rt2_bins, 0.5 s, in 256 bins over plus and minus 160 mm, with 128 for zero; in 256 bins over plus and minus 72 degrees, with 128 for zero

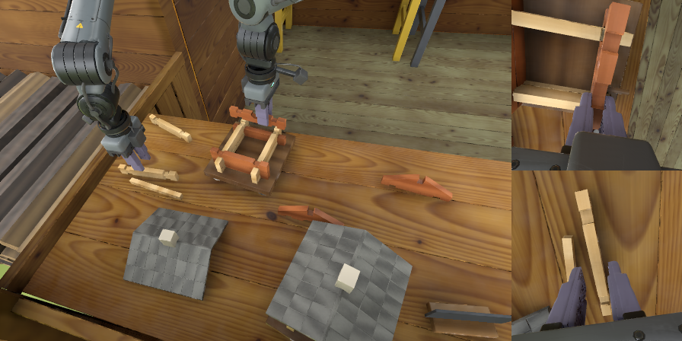R 598 -315 65, 0 0 -100, -98 -18 0, 28. L 398 -34 124, 0 -1 -100, -100 1 0, 13. Camera 883 196 621, -52 -30 -80, -39 92 -9

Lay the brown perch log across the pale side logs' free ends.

0 129 128 100 128 128 128 180 128 128 105 128 127 128 255
